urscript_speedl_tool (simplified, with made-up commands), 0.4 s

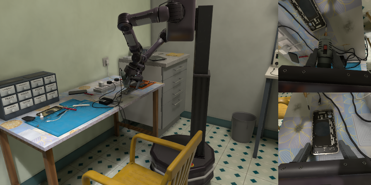R -71 586 1812, -36 70 -62, -86 0 51, 76. L -120 486 1644, -46 89 0, 40 21 -89, 34. Base. Camera 603, -1 33 94, 100 2 0

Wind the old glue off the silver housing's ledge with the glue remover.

right: speedl(in_tool([0.000, 0.000, 0.000, 0.00, 0.00, 0.00]), a=5)
right: rq_move(96)
left: speedl(in_tool([0.000, 0.000, 0.000, 0.00, 0.00, 0.00]), a=5)
left: rq_move(255)
set_base([0.000, 0.000, 0.000])
